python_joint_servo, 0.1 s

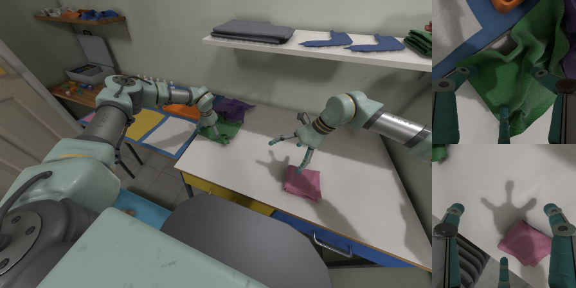R joints 89 33 -93 88 -107 88 -62, 552 -112 859, 0 27 -96, 0 -96 -27, 142, tips 0 -82 147, 71 41 147, -71 41 146. L joints 91 37 -113 76 -111 64 21, 640 277 774, 27 -2 -96, 96 -7 27, 100, tips 0 58 146, 51 -28 147, -50 -28 146. Torso joints 287. Base. Head 22 48. Camera 99 30 1320, 62 25 -75, 37 -93 0
right.servo_j([1.556, 0.568, -1.619, 1.531, -1.869, 1.530, -1.078])
right.gripper.move(0.142)
right.move_thumb(0.000, -0.082, 0.147)
right.move_index(0.071, 0.041, 0.147)
right.move_middle(-0.071, 0.041, 0.146)
left.servo_j([1.589, 0.650, -1.980, 1.330, -1.944, 1.125, 0.360])
left.gripper.move(0.100)
left.move_thumb(0.000, 0.058, 0.146)
left.move_index(0.051, -0.028, 0.147)
left.move_middle(-0.050, -0.028, 0.146)
torso.move(0.287)
base.move(0.000, 0.000, 0.000)
head.move(0.383, 0.837)

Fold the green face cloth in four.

right.servo_j([1.557, 0.568, -1.619, 1.532, -1.869, 1.530, -1.077])
left.servo_j([1.599, 0.693, -1.997, 1.449, -2.014, 1.118, 0.470])
left.move_index(0.049, -0.030, 0.147)
left.move_middle(-0.050, -0.029, 0.146)
head.move(0.381, 0.838)
